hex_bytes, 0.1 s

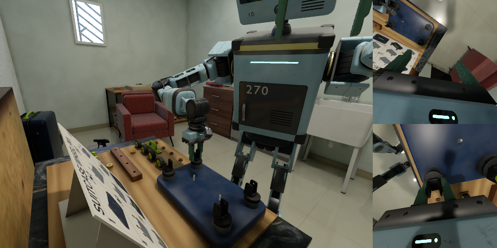R 48 349 638, 0 100 0, -79 0 -62, 31. L 242 -74 370, 0 100 0, 83 0 -56, 110. Base. Camera 439, 1 31 95, 100 -3 0

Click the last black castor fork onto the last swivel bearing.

801802805800800800966800800800800800800000800800800
